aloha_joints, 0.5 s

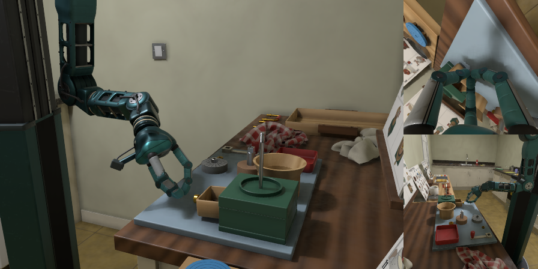R joints 35 -17 108 -55 -46 -79, 342 -263 56, 51 -37 -77, 23 93 -29, 2, tips 0 -11 150, 8 4 149, -7 4 149. Torso joints 825. Base. Camera 411 -966 380, -3 96 -27, 100 2 -2
[0.605, -0.299, 1.889, -0.954, -0.803, -1.378, 0.01, 0.000, -0.011, 0.150, 0.008, 0.004, 0.149, -0.007, 0.004, 0.149, 0.825, 0.000, 0.000, 0.000]

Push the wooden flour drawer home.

[0.613, -0.289, 1.841, -0.994, -0.766, -1.344, 0.09, 0.000, -0.016, 0.152, 0.014, 0.008, 0.152, -0.013, 0.007, 0.152, 0.825, 0.000, 0.000, -0.001]
